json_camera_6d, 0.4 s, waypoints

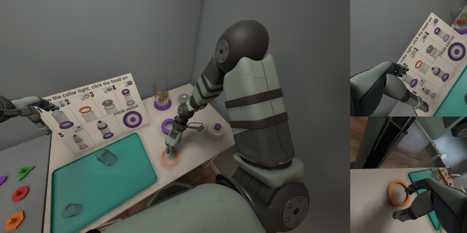R -4 149 574, 0 59 80, -61 64 -47, 53, tips 13 4 105, 20 67 106, 6 71 106, -9 33 56. L -402 8 379, 0 58 81, 34 76 -55, 81, tips 13 10 103, 18 -89 104, 3 -89 105, -11 -90 102. Base. Head -20 54. Camera 612, 0 -59 -81
{"right": {"position": [-0.004, 0.149, 0.574], "rotation": [0.794, 0.492, -0.358, -0.609, 0.637, -0.474], "gripper": 0.053, "thumb": [0.013, 0.004, 0.105], "index": [0.020, 0.067, 0.106], "middle": [0.006, 0.071, 0.106], "ring": [-0.009, 0.033, 0.056]}, "left": {"position": [-0.402, 0.008, 0.379], "rotation": [0.940, -0.280, 0.196, 0.342, 0.763, -0.548], "gripper": 0.081, "thumb": [0.013, 0.010, 0.103], "index": [0.018, -0.089, 0.104], "middle": [0.003, -0.089, 0.105], "ring": [-0.011, -0.090, 0.102]}, "base": [0.000, 0.000, 0.000], "head": [-0.350, 0.943]}

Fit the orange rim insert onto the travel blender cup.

{"right": {"position": [-0.004, 0.151, 0.576], "rotation": [0.793, 0.493, -0.357, -0.609, 0.637, -0.473], "gripper": 0.032, "thumb": [0.013, 0.017, 0.104], "index": [0.020, 0.058, 0.106], "middle": [0.006, 0.059, 0.106], "ring": [-0.008, 0.033, 0.056]}, "left": {"position": [-0.402, 0.009, 0.379], "rotation": [0.940, -0.280, 0.197, 0.342, 0.764, -0.547], "gripper": 0.081, "thumb": [0.013, 0.010, 0.103], "index": [0.018, -0.089, 0.104], "middle": [0.003, -0.089, 0.105], "ring": [-0.011, -0.090, 0.102]}, "base": [0.000, 0.000, 0.000], "head": [-0.349, 0.942]}
